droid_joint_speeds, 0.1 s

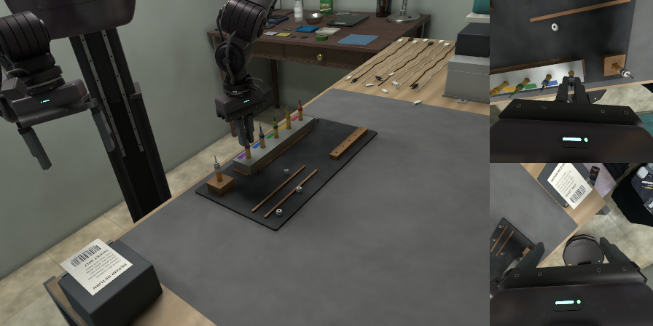R joints 10 -4 -24 113 2 -113 32, 460 -53 220, 16 7 -99, -16 -98 -10, 110. L joints 44 70 -72 115 -71 -24 -35, 345 293 88, 0 -1 -100, 28 -96 1, 11. Torso joints 836. Base. Camera 1133 92 539, -82 20 -54, 31 94 -13

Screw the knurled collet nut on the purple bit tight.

[0.01, 0.00, 0.00, -0.01, 0.00, 0.00, 0.00, 0.00, 0.03, 0.04, -0.06, 0.02, 0.10, -0.02, -1.51, 1.00, 0.000, 0.000, 0.000, 0.00]
